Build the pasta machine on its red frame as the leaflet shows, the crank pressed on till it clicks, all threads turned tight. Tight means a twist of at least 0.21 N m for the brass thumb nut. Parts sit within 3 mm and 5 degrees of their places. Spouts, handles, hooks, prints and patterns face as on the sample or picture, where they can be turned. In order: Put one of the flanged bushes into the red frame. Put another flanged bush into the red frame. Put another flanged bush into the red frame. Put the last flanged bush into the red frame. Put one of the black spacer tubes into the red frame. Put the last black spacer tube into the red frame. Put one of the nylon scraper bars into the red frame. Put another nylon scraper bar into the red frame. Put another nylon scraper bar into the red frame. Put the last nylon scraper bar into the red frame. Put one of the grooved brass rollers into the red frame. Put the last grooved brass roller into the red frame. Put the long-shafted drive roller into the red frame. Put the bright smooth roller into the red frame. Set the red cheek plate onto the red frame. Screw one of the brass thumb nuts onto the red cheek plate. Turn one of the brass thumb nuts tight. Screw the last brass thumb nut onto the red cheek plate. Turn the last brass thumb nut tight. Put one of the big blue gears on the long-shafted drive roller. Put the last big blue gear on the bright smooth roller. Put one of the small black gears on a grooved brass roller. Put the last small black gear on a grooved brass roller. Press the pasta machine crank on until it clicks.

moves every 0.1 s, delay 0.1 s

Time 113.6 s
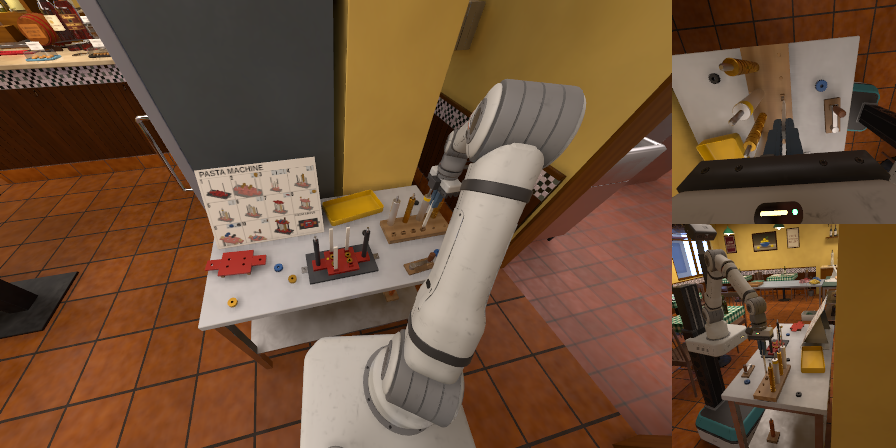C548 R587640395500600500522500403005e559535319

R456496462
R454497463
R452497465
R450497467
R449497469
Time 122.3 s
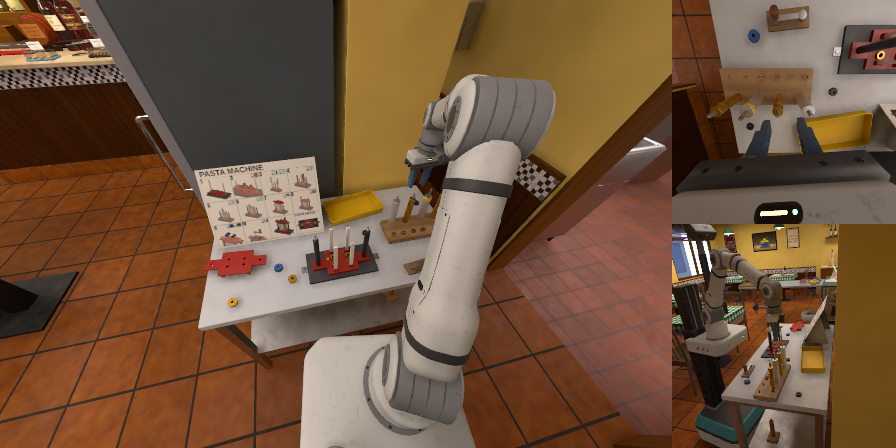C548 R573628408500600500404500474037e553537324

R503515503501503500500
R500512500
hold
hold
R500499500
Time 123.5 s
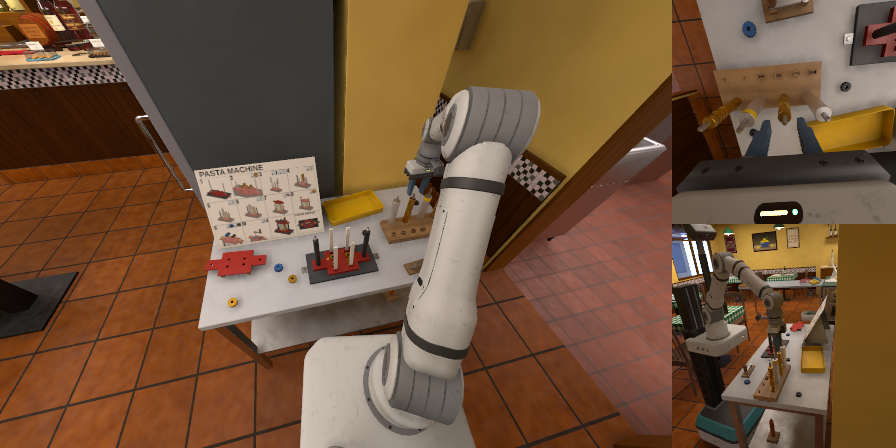C548 R574641409500600500403500478037e554540328

R500525499
R500512499
hold
hold
R500499500500500500477
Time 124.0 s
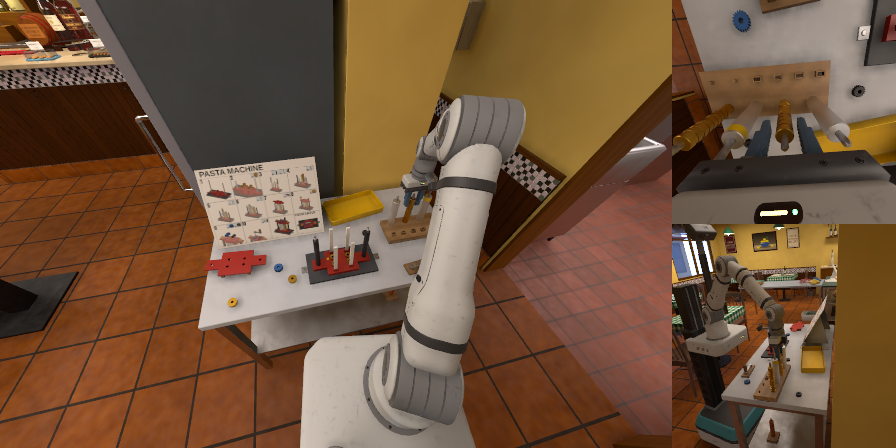C548 R574652409501600501403501477037e555544332

hold
hold
hold
hold
R500500500
hold
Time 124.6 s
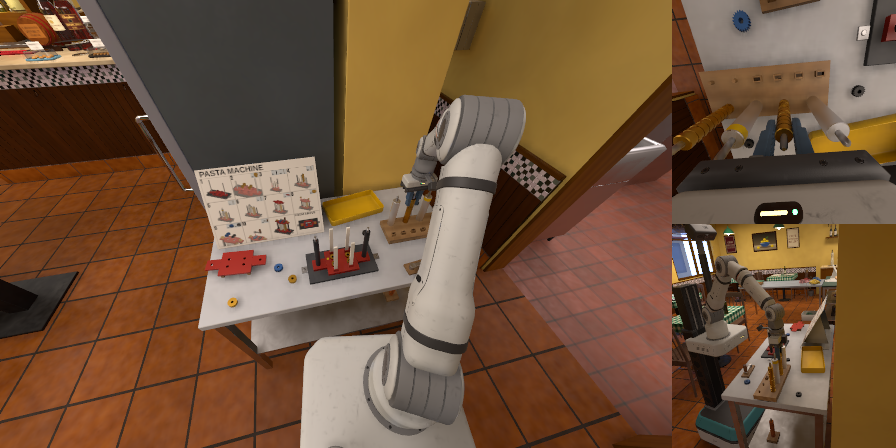C548 R574652409501600500403501477022e555544332

hold
R500489500
R500477500
R498461497
R496453492
R491452482
R484458471
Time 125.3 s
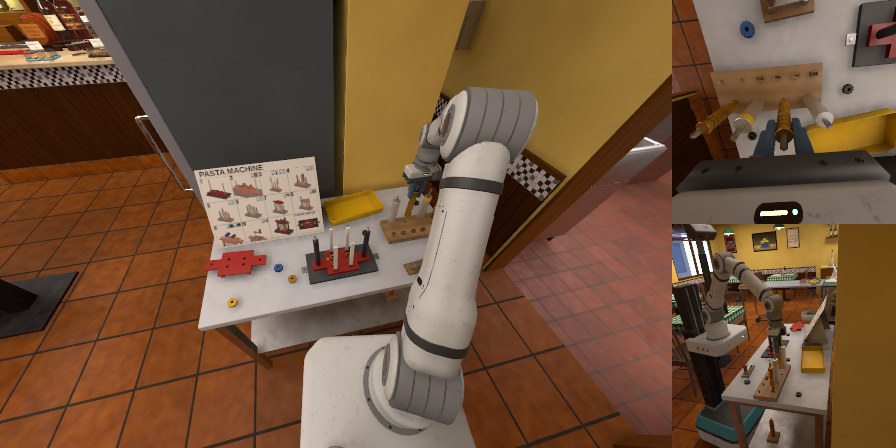C548 R573637407501600500403501478022e552536323

R476467462
R469473459
R464477462
R459478467
R455477472
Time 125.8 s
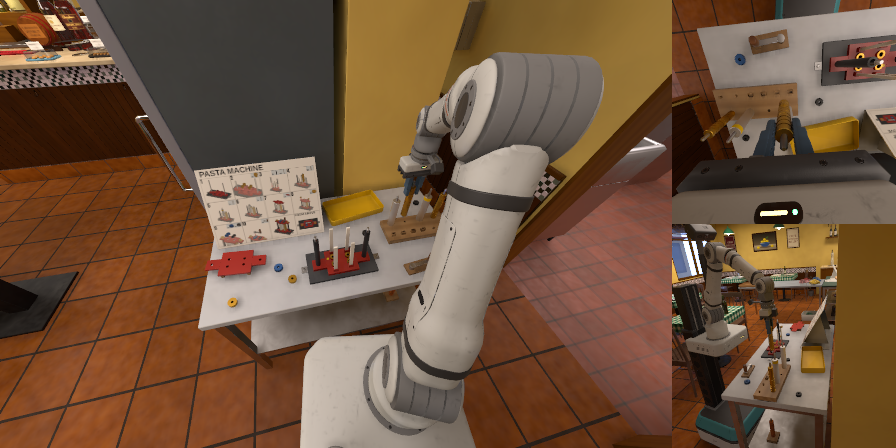C548 R559622389501600501403501478022e544524303

R452477476
R451477478
R451478478
R451478478
R452478478
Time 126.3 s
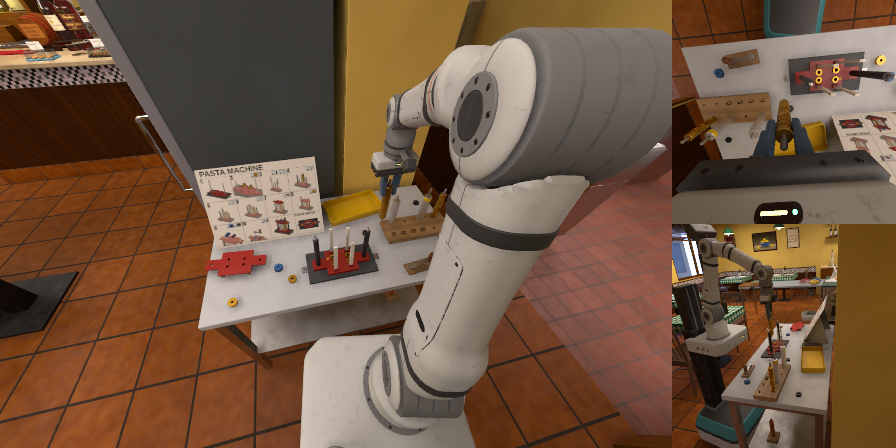C548 R535611377501600501403501478022e537520287

R453480480
R457484481
R466498485499499501500
R476512490
R488521496
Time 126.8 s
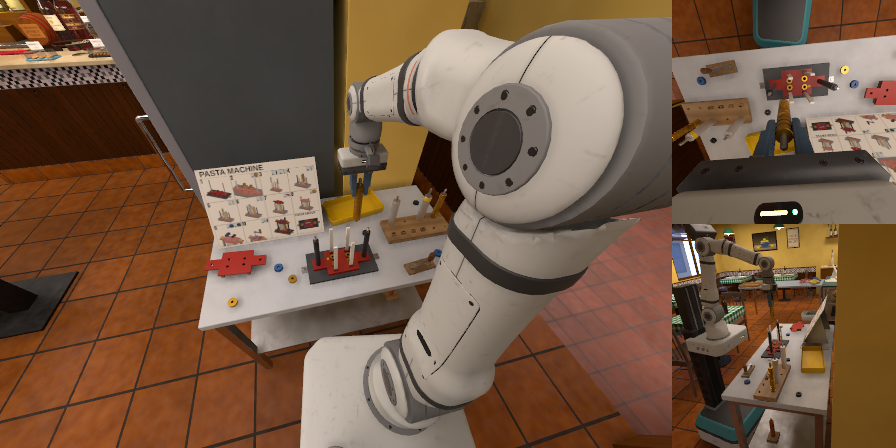C548 R515605367501600500403501477022e535518281

R495519499
R499511499
hold
hold
hold
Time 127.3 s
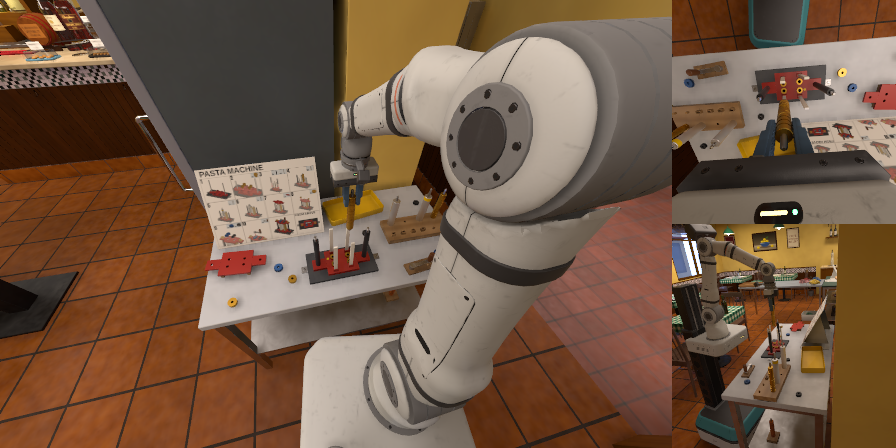C548 R513612366500600500403500477022e534519282

hold
R500509499
R500521498
R501532499500501500500
R501536500
R501539500
R500540499
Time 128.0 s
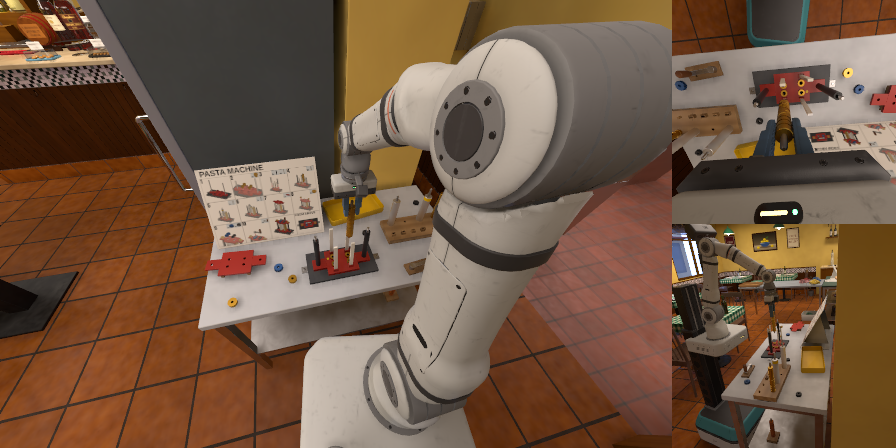C548 R513626366500600500403500478022e532520289

R500539500
R500536500
R500530500
R500523499
R500516499
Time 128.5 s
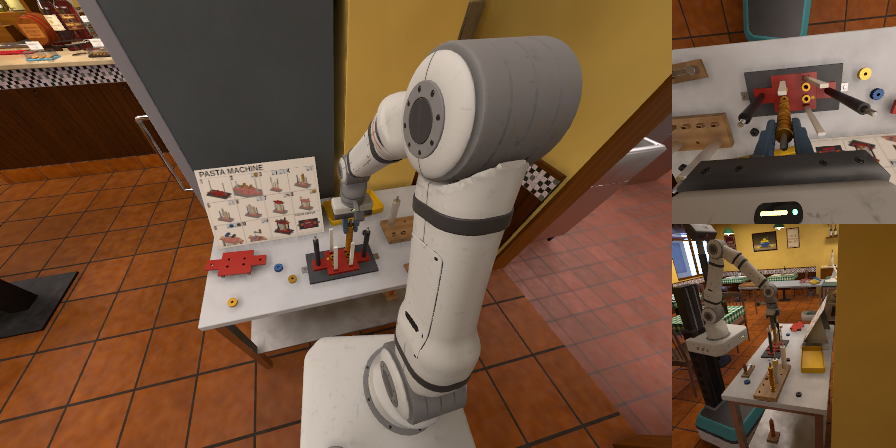C548 R513644366500600500403500477022e530523299

R500510500
R501505500
hold
hold
R500498499501500499500
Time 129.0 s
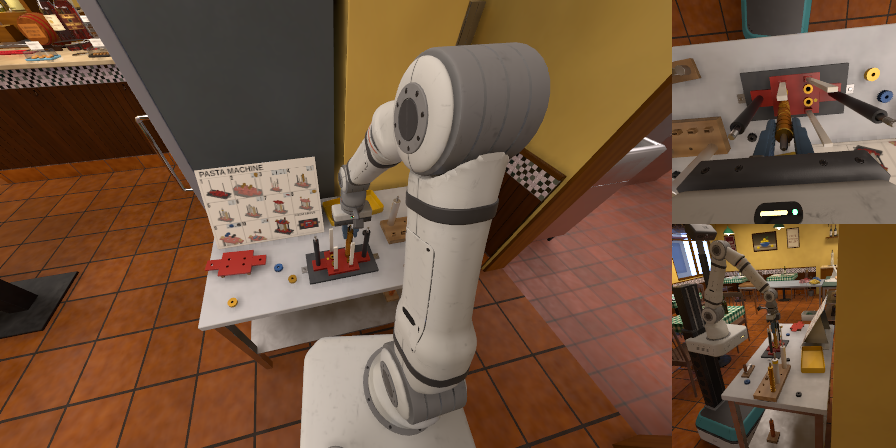C548 R513648366500600500403500477022e529524302

hold
hold
hold
R501502500
R501505500
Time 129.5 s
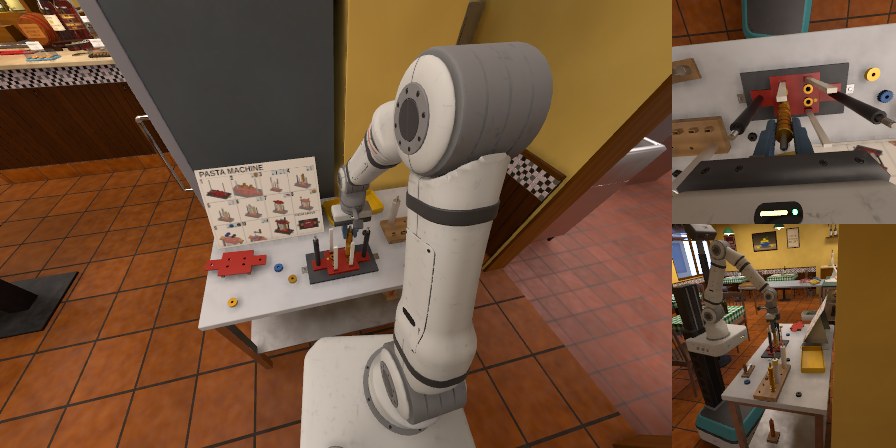C548 R513648366500600501403500477022e529524301

R501507500
R500506501
R500505500
hold
hold
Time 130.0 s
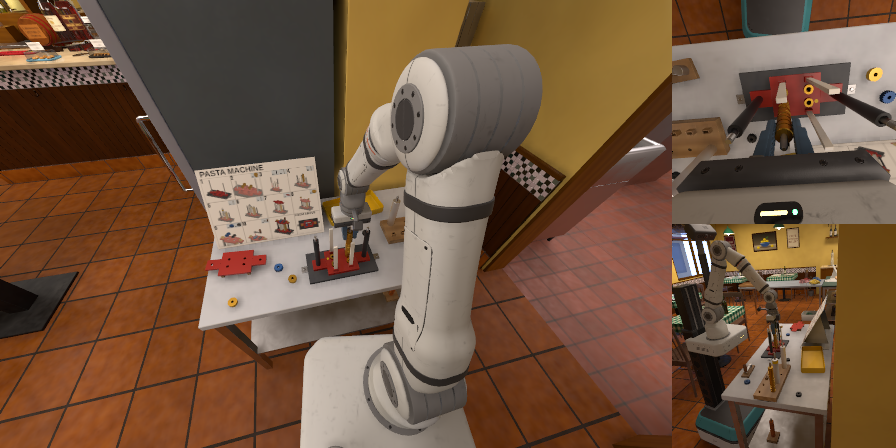C548 R513650366500600501403500477022e529525303

R501502500
R501501500500500500510
hold
hold
R500500500
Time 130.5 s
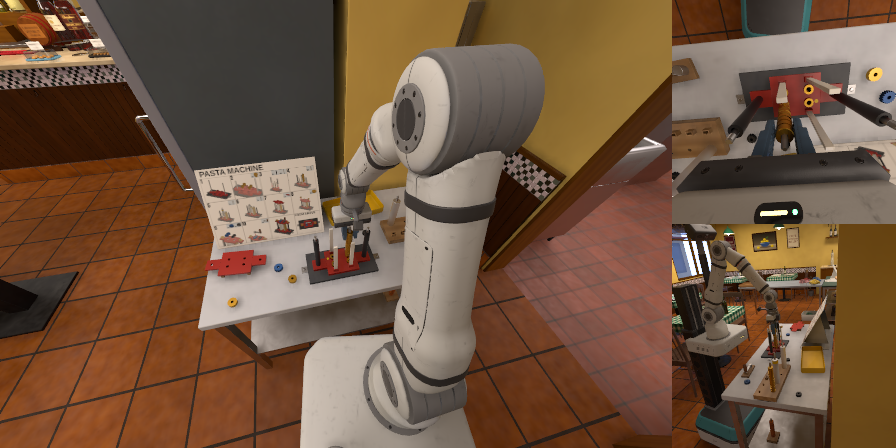C548 R513650366500600501403500477033e529525303

R500497500
R500488500
R500477500
R500465500
R502460501500500500503
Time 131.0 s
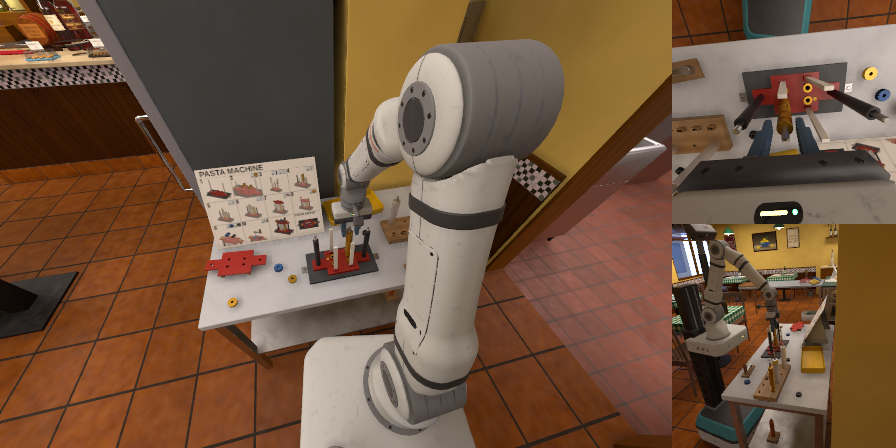C548 R513644366500600501403500478032e530524299

R510466506
R521479511
R534490519
R544495524
R550497526
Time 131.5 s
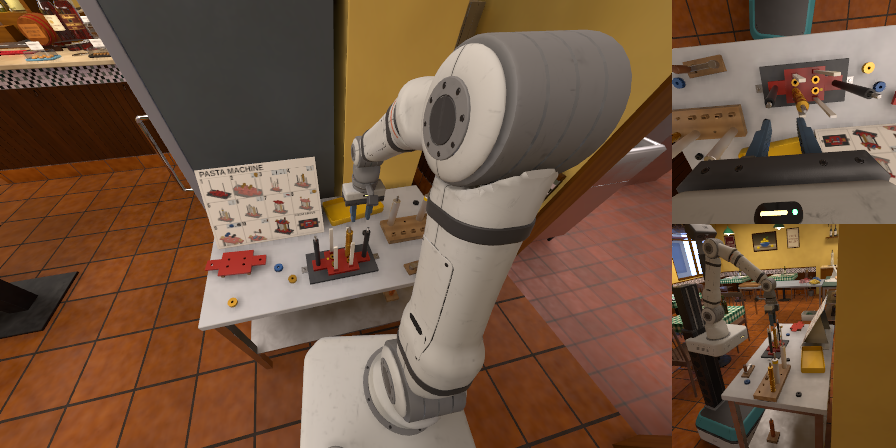C548 R523632372500600501403500478035e534521294

R551497527
R551497527
R551497527
R551497527
R551497527
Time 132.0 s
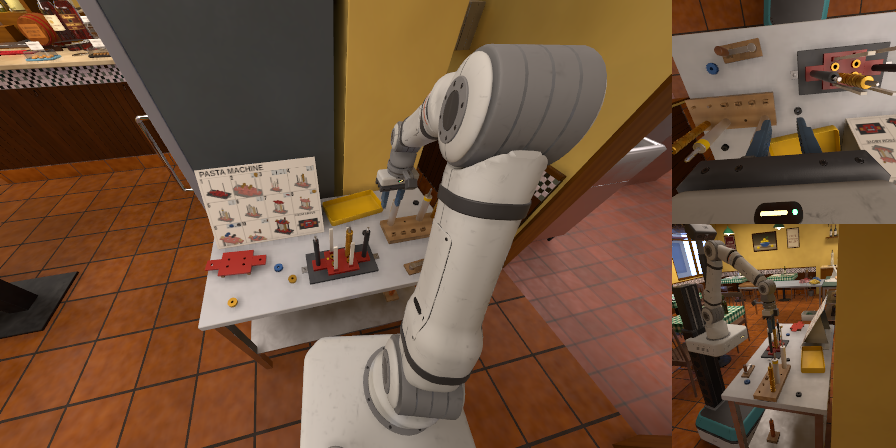C548 R551630387500600500403500478035e543526306

R551498527
R551498527
R550497527
R550497527
R550497526
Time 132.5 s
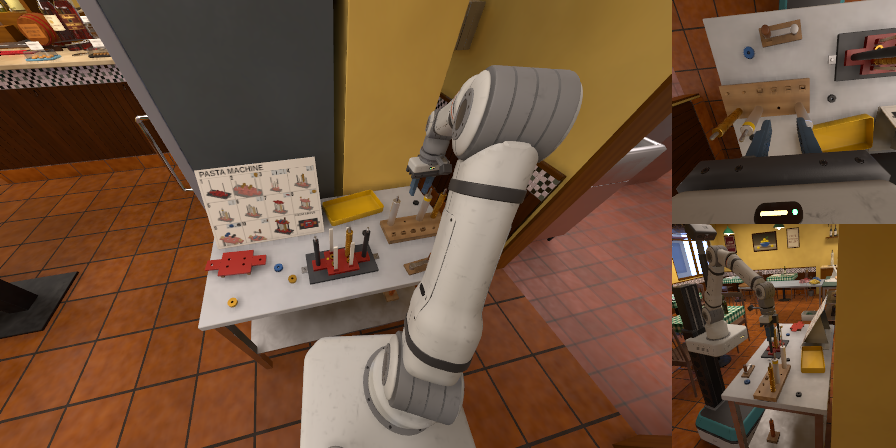C548 R576628401500600500403500478035e553533318

R551497526
R550497527
R548498526
R541501522
R532505516
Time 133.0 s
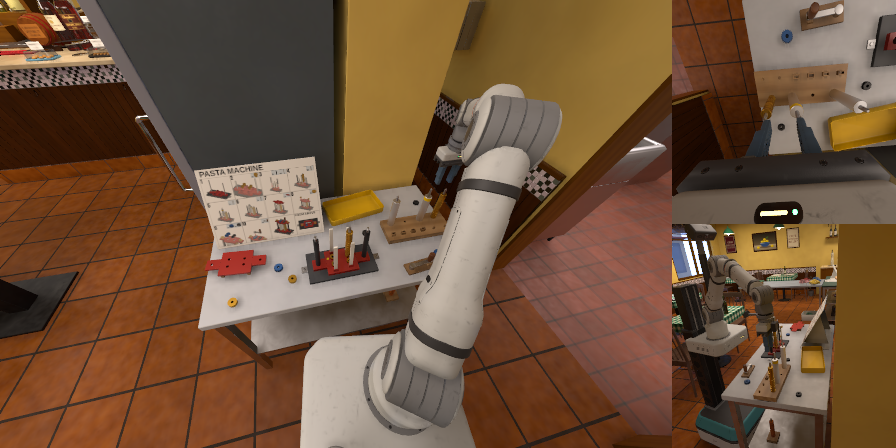C548 R600628413500600500402500478035e565545330

R518511509
R508515504
R501511501
hold
hold
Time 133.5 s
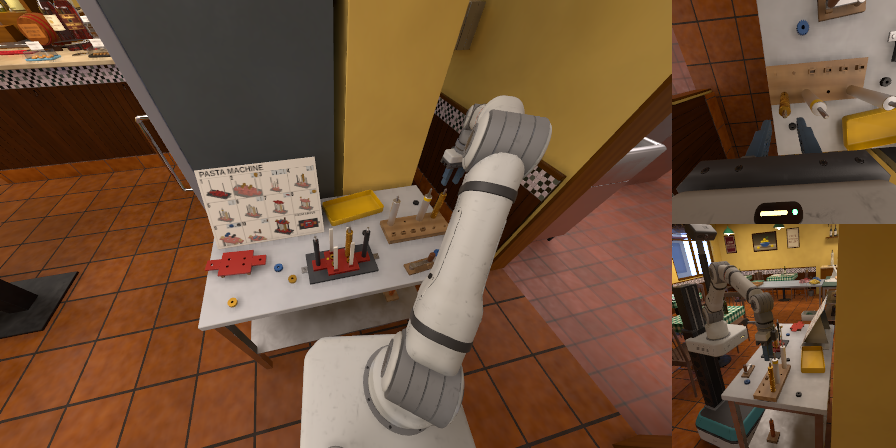C548 R605632416501600500403501478035e568550333

hold
hold
R500511499
R500524498
R500538498
R500542500
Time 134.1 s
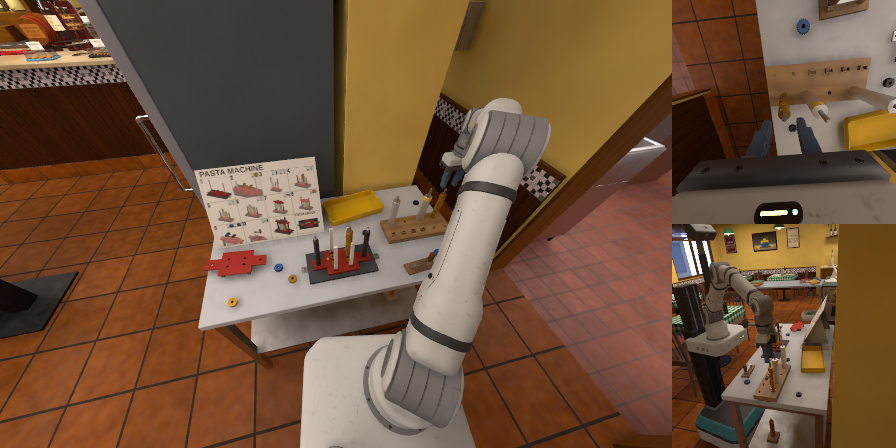C548 R605638416501600500403501478035e569552335

R499536500
R499525500
R500511500
R500504499
hold
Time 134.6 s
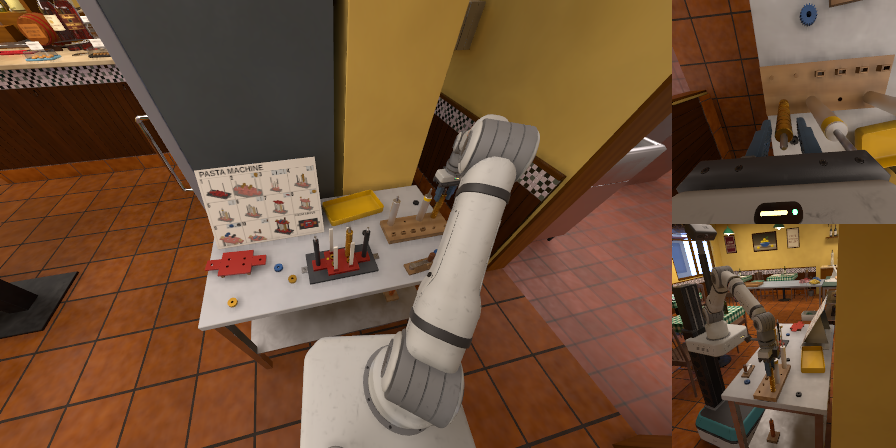C548 R605652416501600500403501478035e570555338

R500500500500500500478
hold
hold
hold
hold
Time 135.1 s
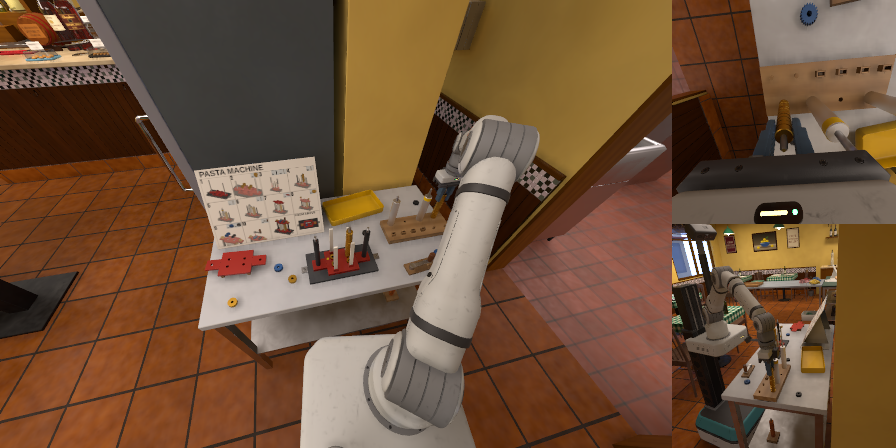C548 R605652416501600500403501478023e570555338

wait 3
R500488499
R499476498
R495466492
R488464484
R479465473
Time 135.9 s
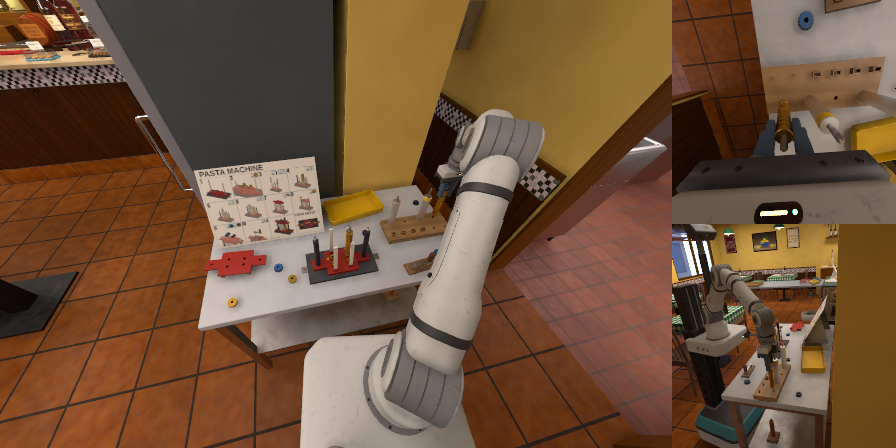C548 R604645414501600500403501478022e569552335

R472467464
R468469459
R466469459
R464471460
R462472461
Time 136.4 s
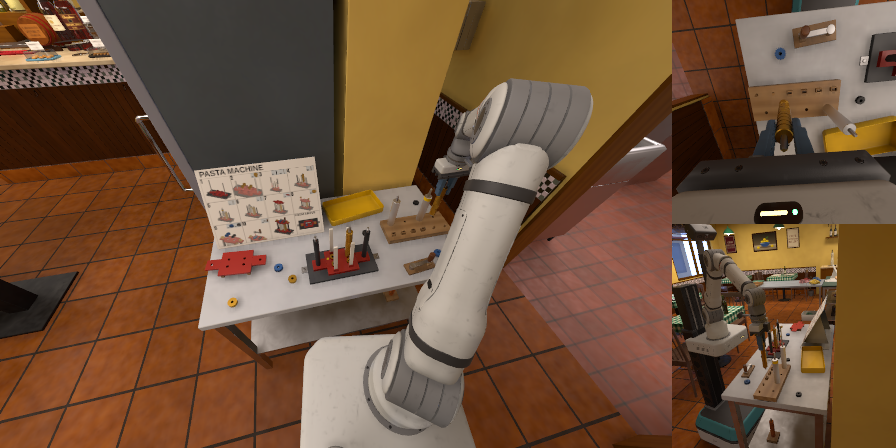C548 R591629398501600501403501478022e559534317

R459473464
R457473466
R455475468
R453477469
R451479472
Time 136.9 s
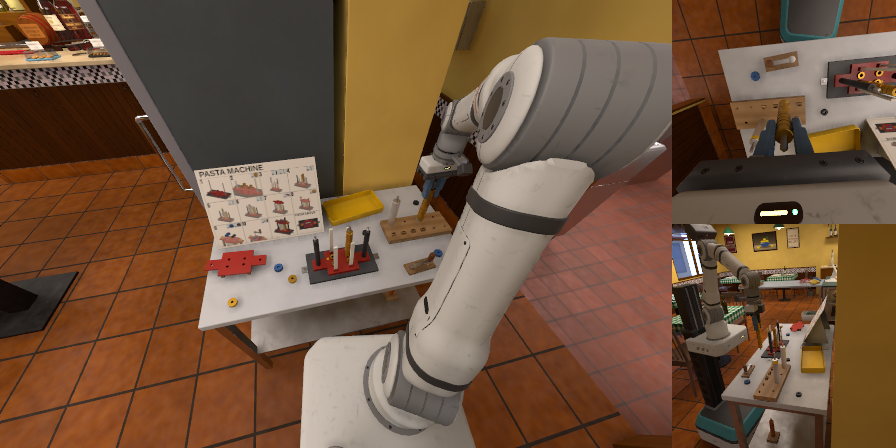C548 R569615378501600501403501478022e545521292

R449480475
R447481478
R445483480
R444485482
R443487485
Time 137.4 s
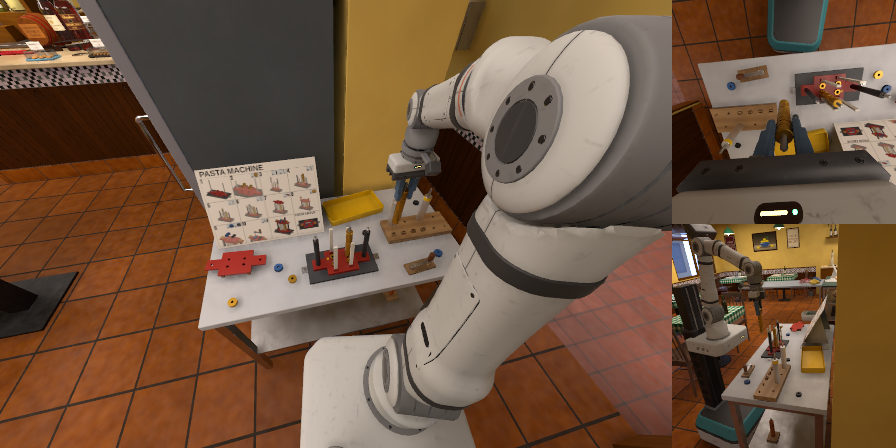C548 R543606366501600501403501478022e539518276

R443490488
R445494490
R455506493
R468518495
R483523498
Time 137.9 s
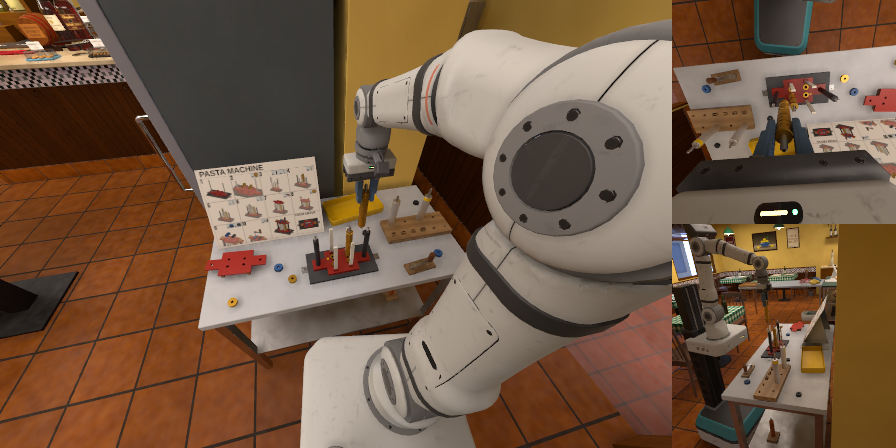C548 R519604360501600501403501478022e537518273

R493521499
R499512500
hold
hold
hold
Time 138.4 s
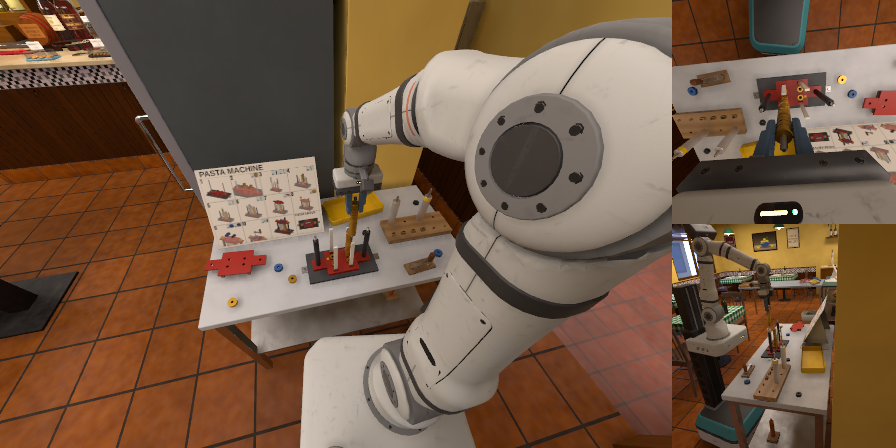C548 R514612359500600501403501478022e536518276

hold
R500510500
R500521501
R500532501
R500536500
R500539499
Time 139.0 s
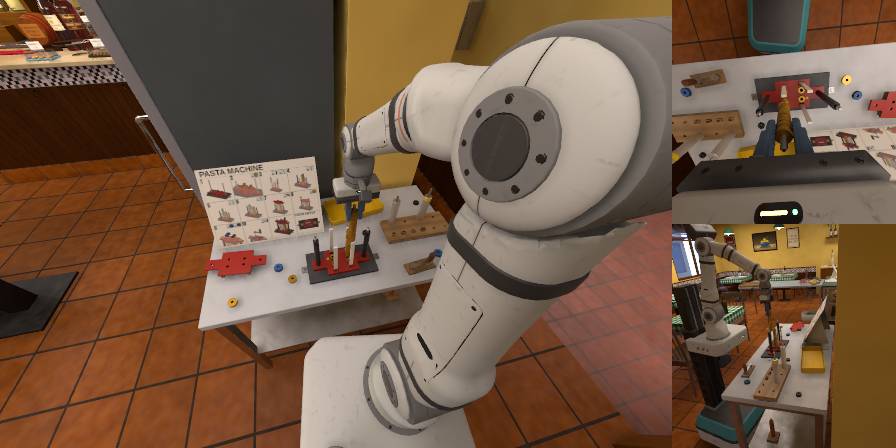C548 R514622360500600501403501478022e535518279

R500539500
R500539500
R501536500
R500530500
R500523501
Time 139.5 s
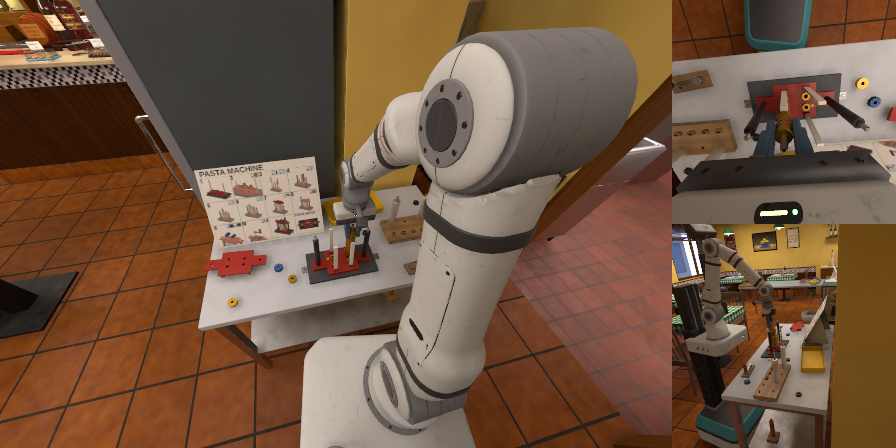C548 R514642360500600501403500477022e532521291

R500516501
R501510500
R501505500
hold
hold
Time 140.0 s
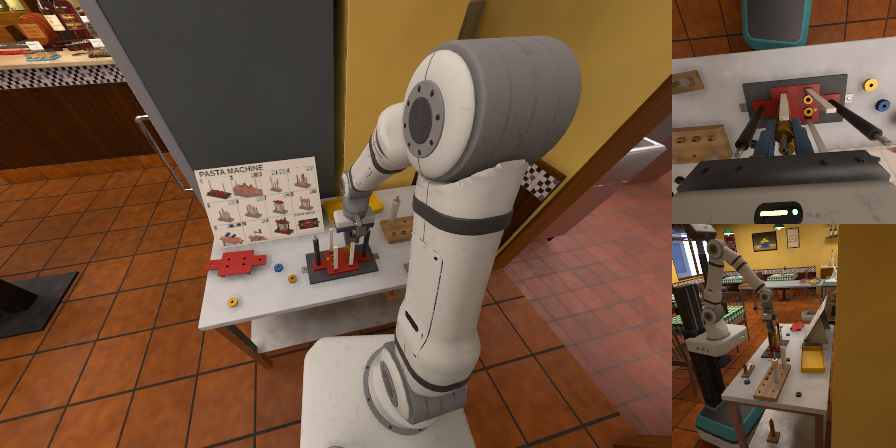C548 R514649360500600500403500477022e531523297

hold
R500501500
R500504500
R501507500
R501506501
R501505500
hold
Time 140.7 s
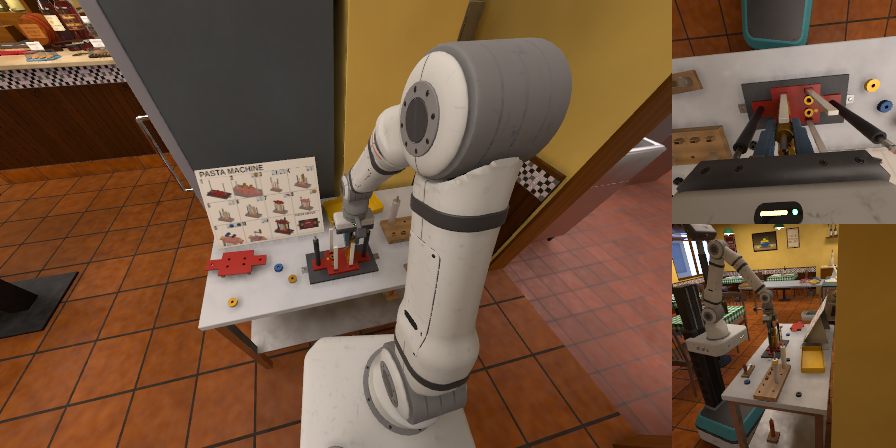C548 R514650361500600501403500477022e530523299

hold
R501502501
R501501501500500499510
hold
hold
R501500500
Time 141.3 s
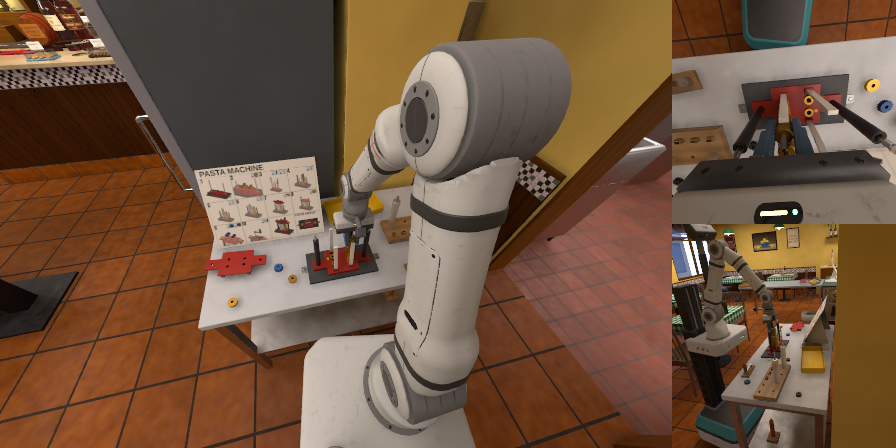C548 R514650360500600500403500477026e530523299

R500497499
R499488499
R500477500
R500465500
R502460501500500500509
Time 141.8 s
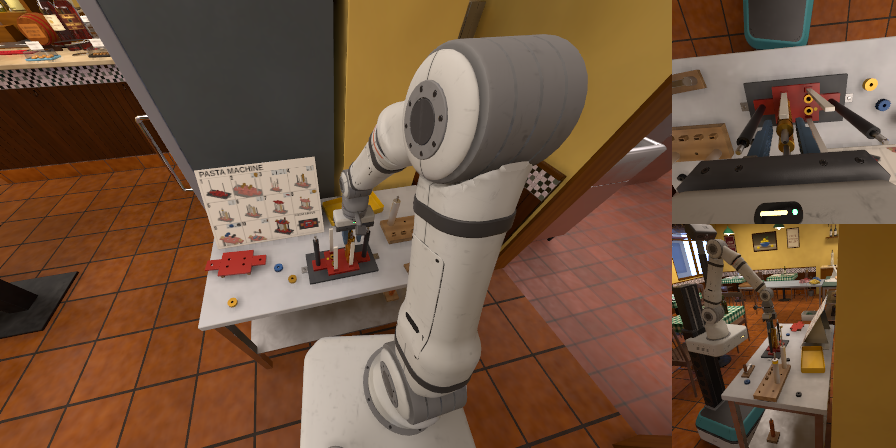C548 R514646360501600501403501477032e531522295

R509467506
R518479513
R531489522
R540494528
R546497531
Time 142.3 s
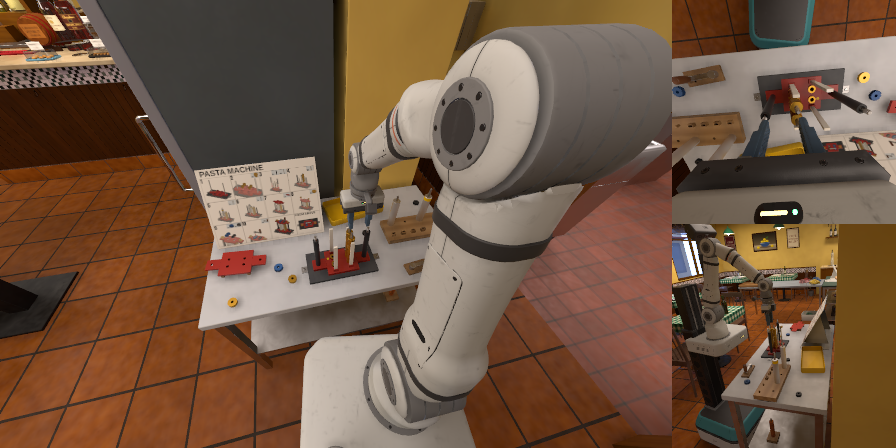C548 R521632365501600501403501477041e534520289

R547497531
R547497531500500500500
R547497532
R547497532
R547497532
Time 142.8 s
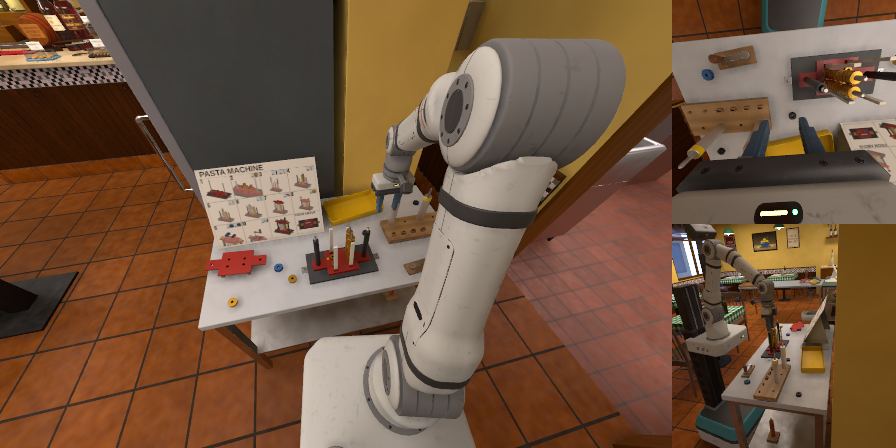C548 R544630381500600500403500478041e540524301

R547497531
R547497532
R547497532
R547496532
R546496531
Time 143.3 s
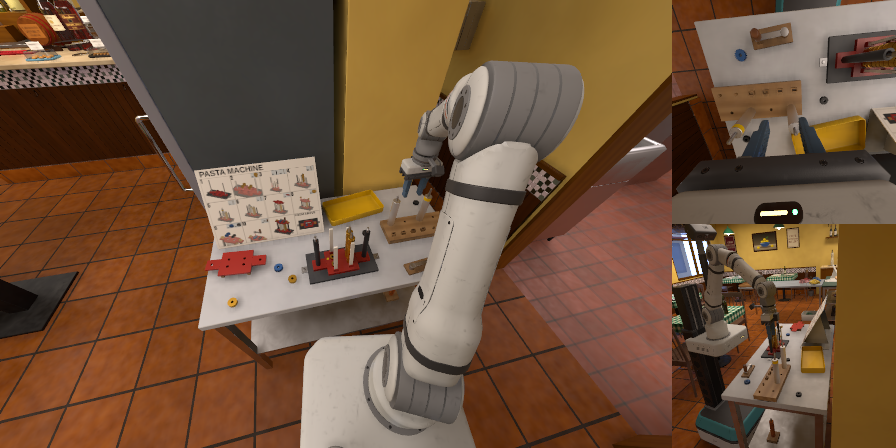C548 R568628397500600500403500478041e549531315

R544497530
R537501525
R528505519
R516511511
R507514505
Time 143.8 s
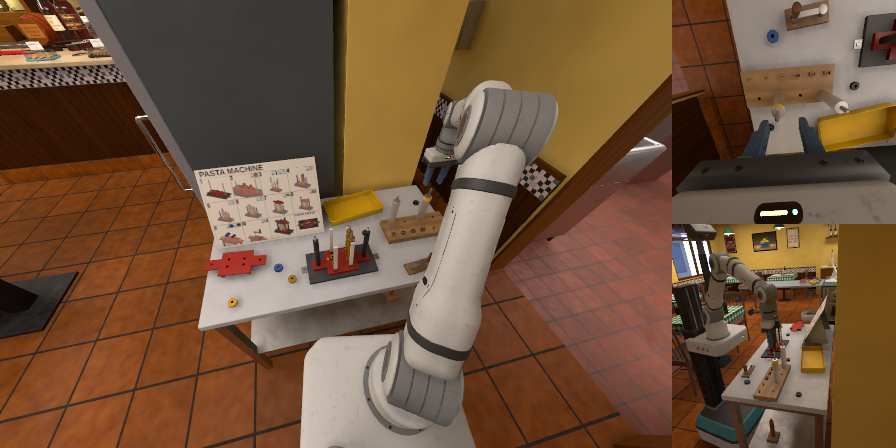C548 R588628411500600500403500478041e559541327

R501511501
hold
hold
hold
hold
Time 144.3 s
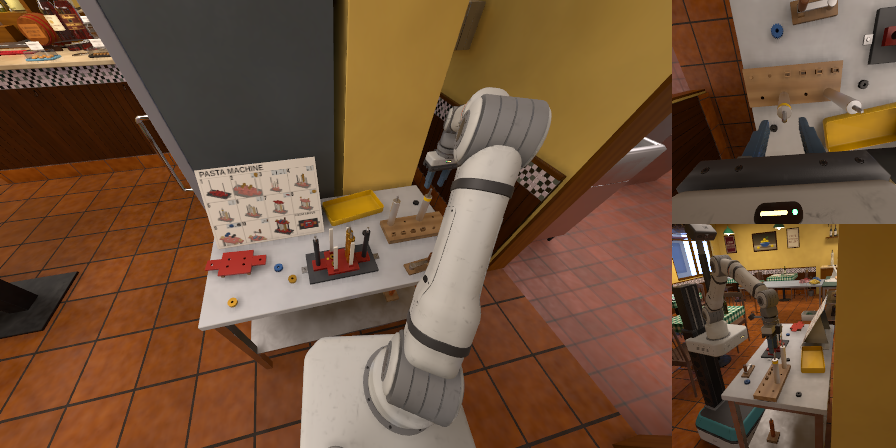C548 R590632412501600500403501478041e560543329

R500512499
R500524499
R500538499
R500541500
R499536499
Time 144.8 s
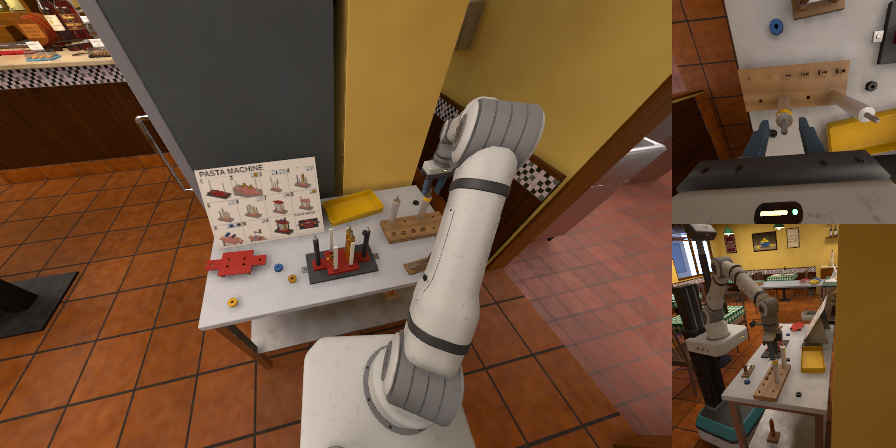C548 R590645412501600500403501478041e562546332

R500525500
R500512499
R500504499
hold
R500499500500500500478
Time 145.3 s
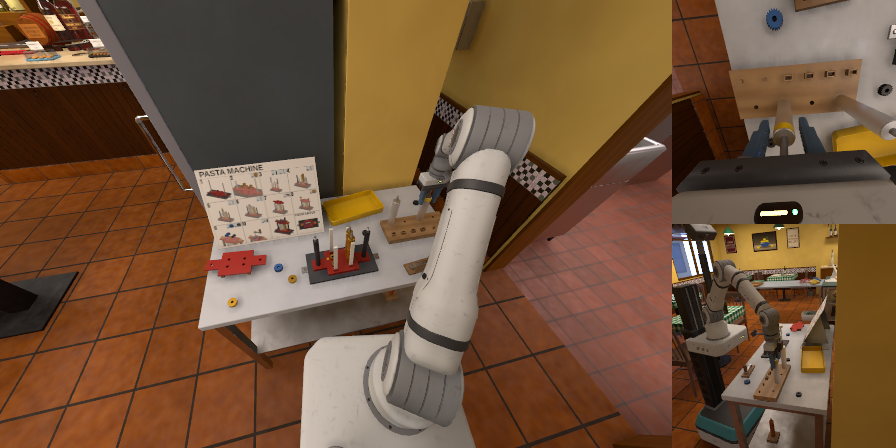C548 R589652412501600500403501478041e562548335

hold
hold
R500500500
hold
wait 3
R500489500
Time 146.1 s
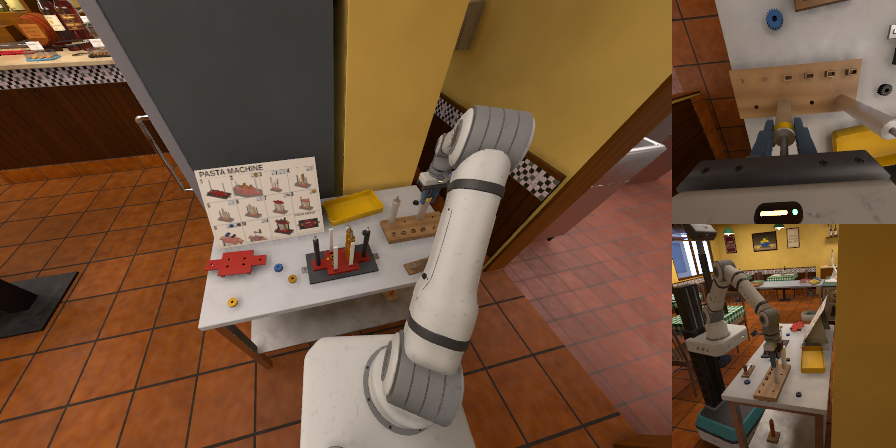C548 R590652412500600500403501478027e562549335

R499478499
R494468495
R486465489
R476465481
R467466474
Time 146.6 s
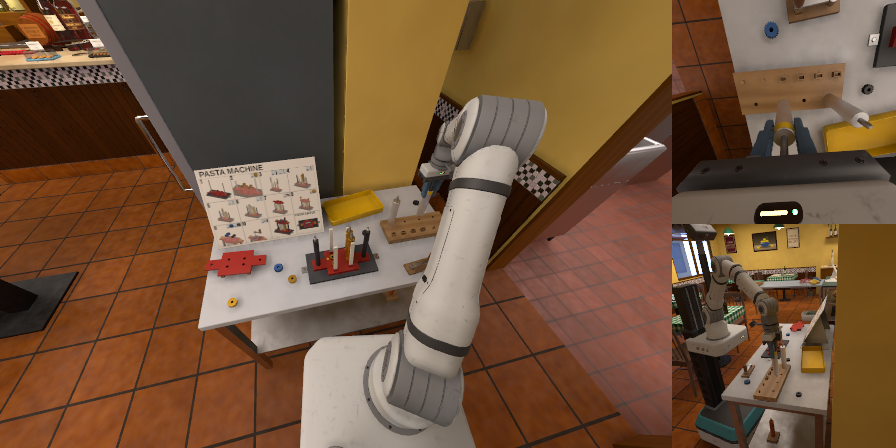C548 R586640409501600500403501478027e560543330

R462468469
R460469469
R460471470
R458472471
R457473472
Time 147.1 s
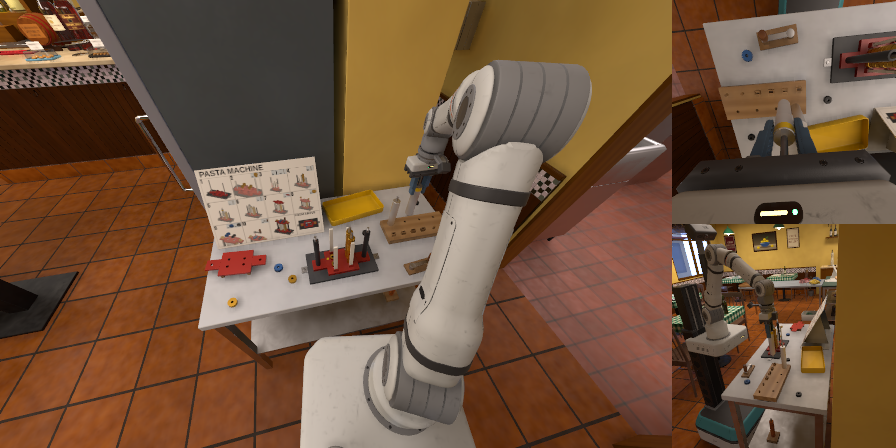C548 R565624393501600500403501478027e547527309

R456474473
R454476474
R453477475
R452479476
R451480476
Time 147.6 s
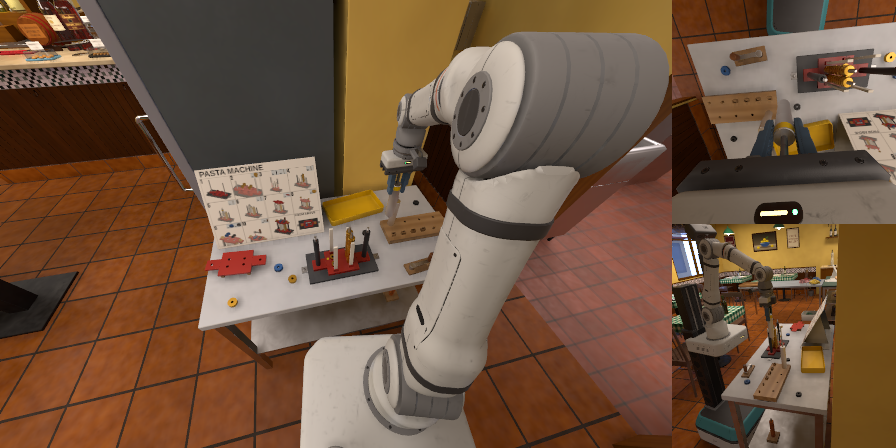C548 R544613381501600501403501478027e540522295

R450482478
R449483479
R448485480
R447487481
R447490483
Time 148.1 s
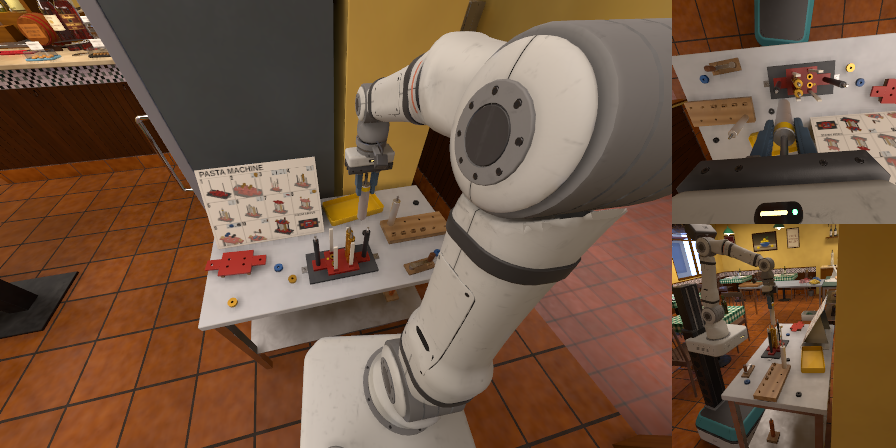C548 R516604369501600501403501478027e535519281

R450495485
R461507489
R473518492
R486523497
R495520499
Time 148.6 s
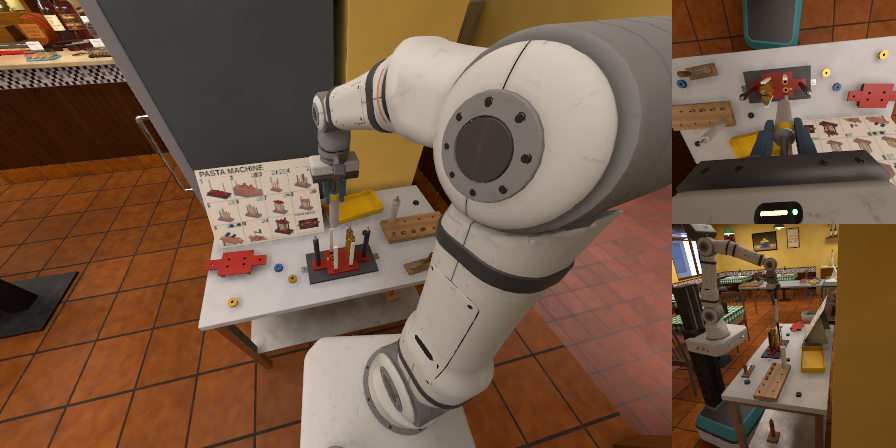C548 R499609363500600501403501478027e532519282

R499512500
hold
R500499500
hold
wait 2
R500509500
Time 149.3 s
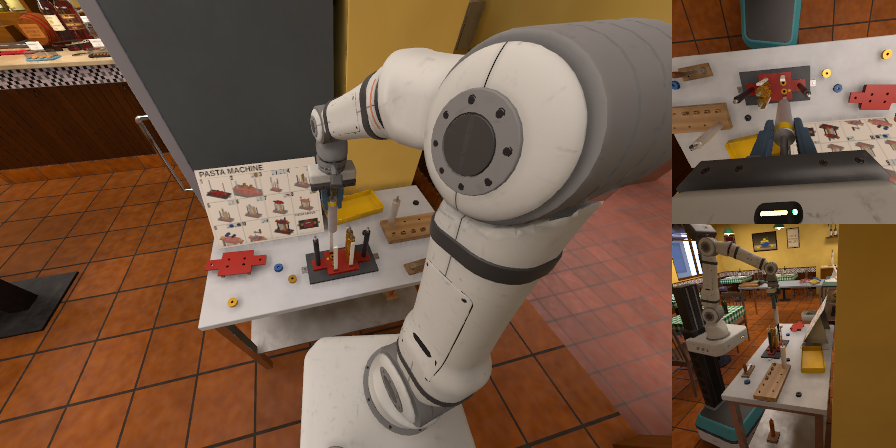C548 R499612363500600501403500478027e532519283

R500521500
R500533500
R500537500
R500539499
R500539499
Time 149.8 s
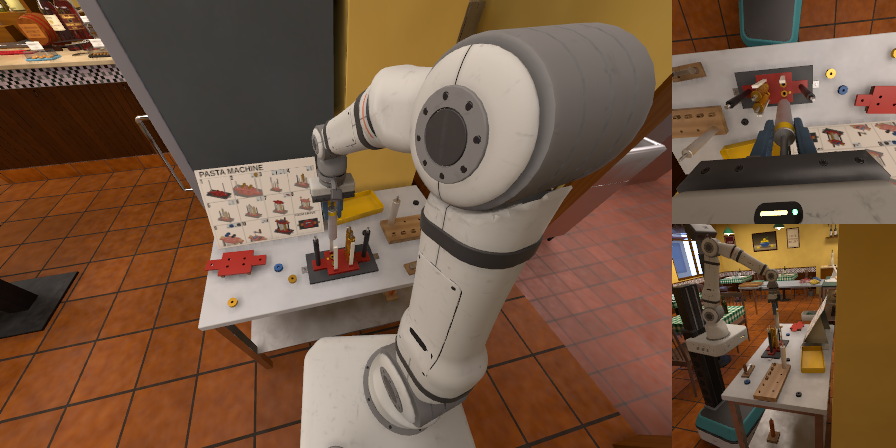C548 R499626363500600501403500478027e529521290

R500538500
R501536500
R501530500
R501523499
R500515500
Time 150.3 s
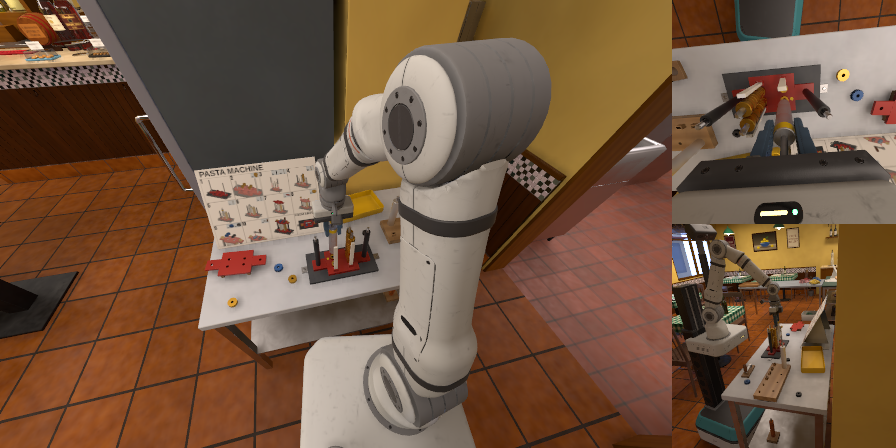C548 R499644363500600501403500477027e525524299

R500511500
R500505500
hold
hold
R501502500
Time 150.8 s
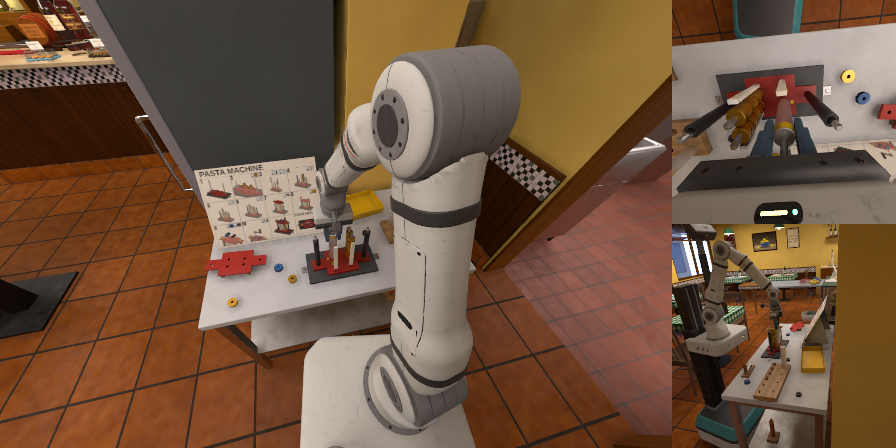C548 R499648363500600500403500477027e524525301

R501505500500500499500
R501507500
R500506501
R501505500
hold
